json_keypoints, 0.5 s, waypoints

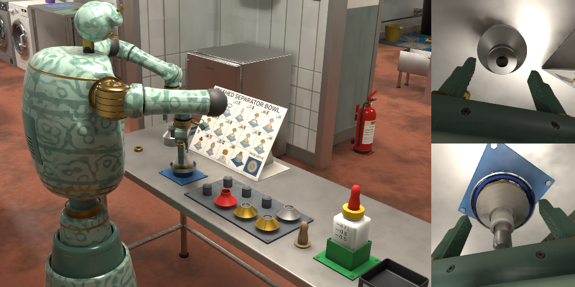R 394 -30 77, -1 1 -100, -57 -82 0, 97. L 501 291 106, 1 0 -100, 49 -87 0, 75. Base. Camera -401 -1679 873, 46 80 -38, 87 -49 1
{"right": {"points": [394.3, -31.0, 196.6, 426.7, 17.9, 76.7, 360.6, -78.4, 76.5]}, "left": {"points": [500.7, 291.2, 226.5, 524.8, 249.6, 106.6, 477.9, 332.4, 106.3]}, "base": [0.0, 0.0, 0.000]}

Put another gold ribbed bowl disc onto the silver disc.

{"right": {"points": [401.8, -118.4, 250.9, 437.1, -70.8, 131.3, 366.3, -163.9, 130.5]}, "left": {"points": [500.6, 291.0, 226.6, 524.7, 249.5, 106.8, 477.8, 332.3, 106.4]}, "base": [0.2, 0.2, -0.001]}
